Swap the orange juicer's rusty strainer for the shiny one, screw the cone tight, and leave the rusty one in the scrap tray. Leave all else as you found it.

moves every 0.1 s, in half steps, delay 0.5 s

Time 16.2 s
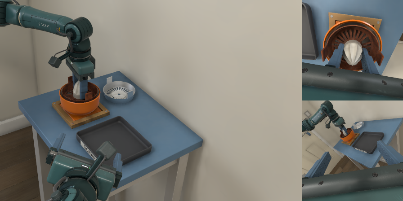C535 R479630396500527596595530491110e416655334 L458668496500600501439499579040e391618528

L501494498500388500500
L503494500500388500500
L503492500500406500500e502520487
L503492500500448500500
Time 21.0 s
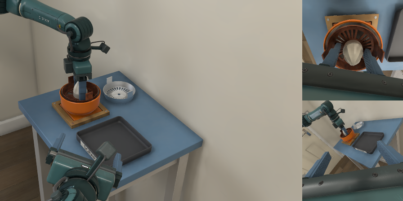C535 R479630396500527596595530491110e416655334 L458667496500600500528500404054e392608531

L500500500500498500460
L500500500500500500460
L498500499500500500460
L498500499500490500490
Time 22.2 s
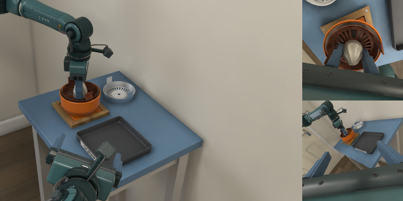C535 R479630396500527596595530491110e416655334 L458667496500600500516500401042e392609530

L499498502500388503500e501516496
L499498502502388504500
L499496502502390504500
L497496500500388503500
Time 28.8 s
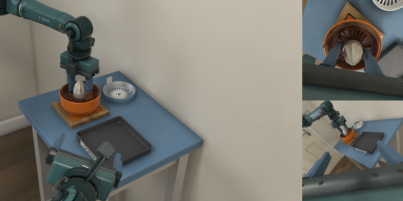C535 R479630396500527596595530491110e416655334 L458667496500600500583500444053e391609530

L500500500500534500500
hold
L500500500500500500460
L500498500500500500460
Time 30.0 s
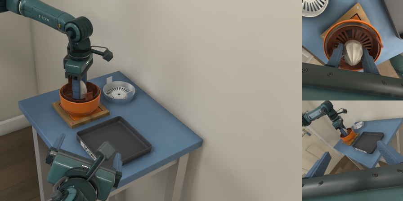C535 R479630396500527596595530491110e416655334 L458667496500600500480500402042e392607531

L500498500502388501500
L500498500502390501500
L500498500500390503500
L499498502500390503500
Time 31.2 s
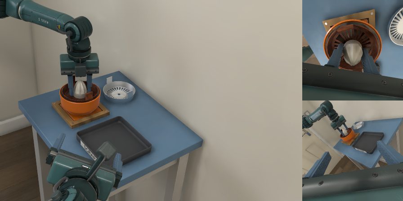C535 R479630396500527596595530491110e416655334 L459667496501600500594499533042e391612530

L498496499499388502500
L498494499499388502500e499518494
L498494499499390502500
L498494499500390500500
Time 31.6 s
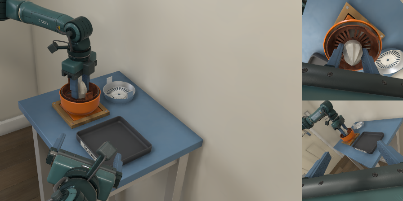C535 R479630396500527596595530491110e416655334 L459667496501600500539499592042e391614530

L498494499500388500500
L498494499499388502500
L498494499502390501500
L500494497502390501500
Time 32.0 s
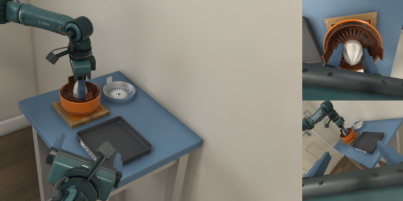C535 R479630396500527596595530491110e416655334 L459667496500600500450500587042e391618528

L500494497499388502500
L500492497499388502500
L501492498500390500500
L501492498499422502500
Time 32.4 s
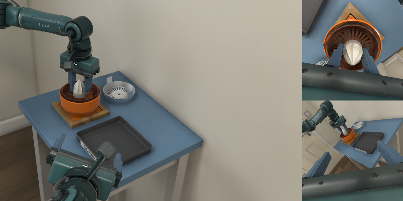C535 R479630396500527596595530491110e416655334 L459667496500600500405500532042e390620528

L501492498499466502500
hold
hold
L500500500500500500500
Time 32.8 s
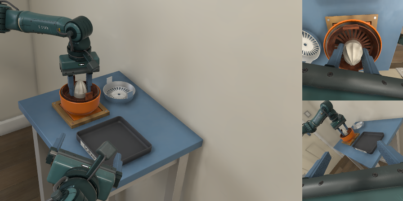C535 R479630396500527596595530491110e416655334 L458667496500600500412500453042e390624526

hold
hold
hold
hold
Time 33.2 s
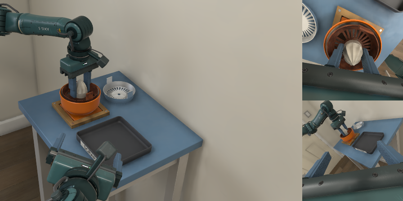C535 R479630396500527596595530491110e416655334 L458667496500600500434500425042e390625525

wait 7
L500500500500500500512
hold
hold
hold
hold
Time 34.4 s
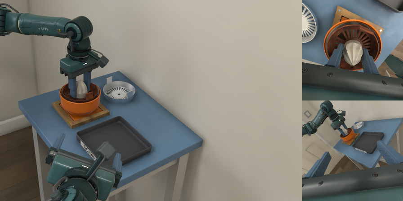C535 R479630396500527596595530491110e416655334 L458667496500600500434500425042e390625525

L500498500499528502500
L500496500499572502500
L500494500500602500500
L500498500500610500500
L498500499498610499500
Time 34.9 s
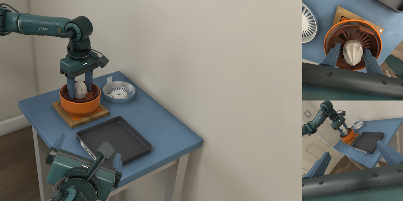C535 R479630396500527596595530491110e416655334 L458667496500600500434500425054e390625525

L500500500498612499500
L500500500500612500500
L500500500500612500500
L500500500498610499500
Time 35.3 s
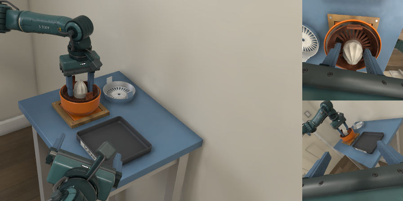C535 R479630396500527596595530491110e416655334 L458666496500600500408500461054e391623526

L500500500498610499500
L500500500500612500500
L500502500500612500500
L500500500498610499500
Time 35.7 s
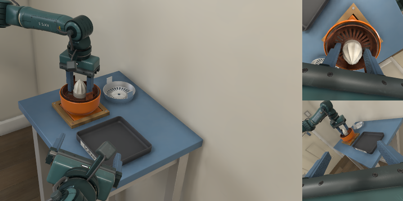C535 R479630396500527596595530491110e416655334 L458666496500600500414499551054e391618528

L499500502497610500500
L500500500500612500500
L500500500500612500500
L498500499498610499500
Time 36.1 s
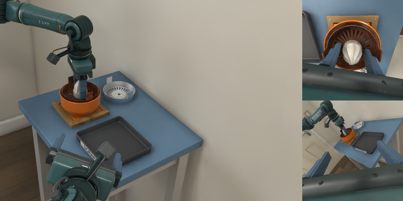C535 R479630396500527596595530491110e416655334 L458666496500600500469500595054e391616529

L500502500498610499500
L500500500500610500500
L500500500500612500500
L500500500497612500500
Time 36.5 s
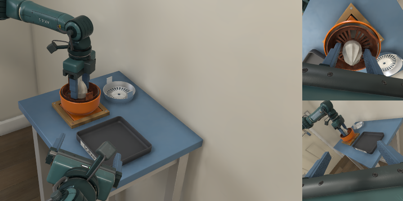C535 R479630396500527596595530491110e416655334 L458667496500600500548500588054e391613530

L500500500497612500500
L500500500500612500500
L500500500500612500500
L500500500498610499500
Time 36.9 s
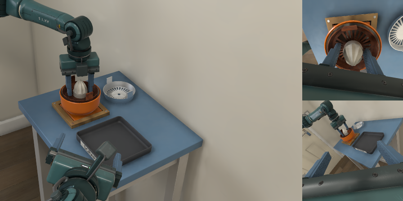C535 R479630396500527596595530491110e416655334 L458667496500600500597500524054e391611530

L500500500498610499500
L500502500500610500500
L500502500500610500500
L500500500498584499500
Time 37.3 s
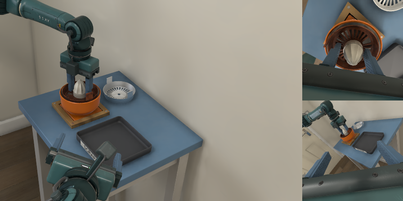C535 R479630396500527596595530491110e416655334 L458667496500600500584500445054e392609530

L500498500500538500500
L500500500
L500500500500500500460
L500500500500500500460
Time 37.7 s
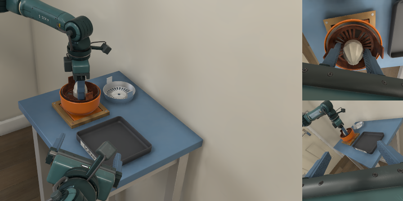C535 R479630396500527596595530491110e416655334 L458667496500600500517500401054e392607531

L500500500500500500460
L500500500500500500460
L500500500500498500490
L500500500500470500490
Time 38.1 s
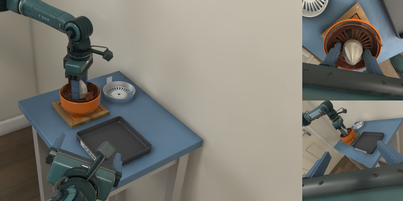C535 R479630396500527596595530491110e416655334 L458667496500600500479500402054e392607531

L500500500500428500490
L500500500500400500500
L500500500502390501500
L500500500502388501500e500514497
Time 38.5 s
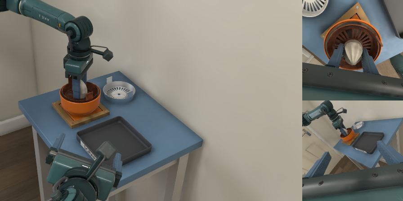C535 R479630396500527596595530491110e416655334 L458667496500600500479500402041e392607531

L500500503502390501500
L500498503502388501500
L500498503502388501500
L499498502502388501500
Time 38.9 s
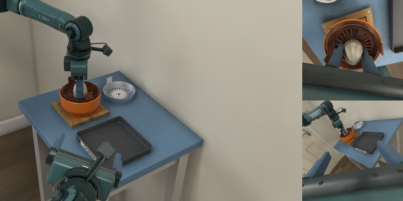C535 R479630396500527596595530491110e416655334 L458667496500600500524500403041e392607531

L498498503500388503500
L498498503500390503500
L498498503502390504500
L498498503502388504500
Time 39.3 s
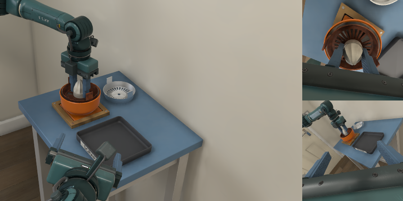C535 R479630396500527596595530491110e416655334 L459667496500600500587499451041e391610530

L496498502502388504500
L496496502500388503500
L496496502499388504500
L496496502499390504500
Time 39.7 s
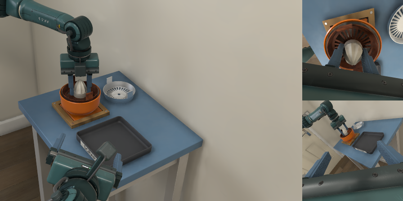C535 R479630396500527596595530491110e416655334 L459667496501600500592499540040e391612530

L497496500499390504500
L497496500499388502500
L498496499499388502500e499518494
L498496499499390502500
